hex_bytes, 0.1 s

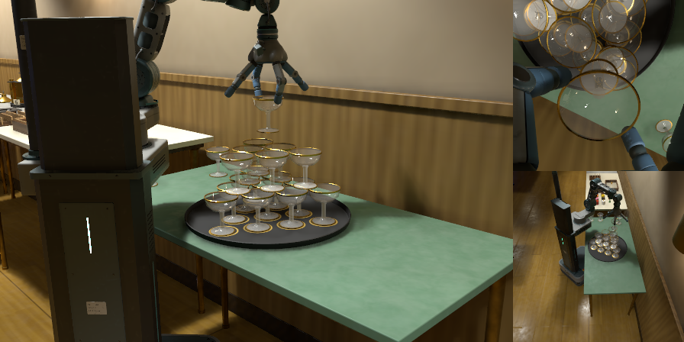R 31 193 1555, 0 100 0, -49 0 87, 85, tips 0 -51 158, 126 0 136, 0 52 157, -126 0 136. Base. Camera 1227, 0 26 97, 100 2 0

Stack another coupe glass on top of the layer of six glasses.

8286DD7F380080080090B800800800800800800800800800800800800800800800
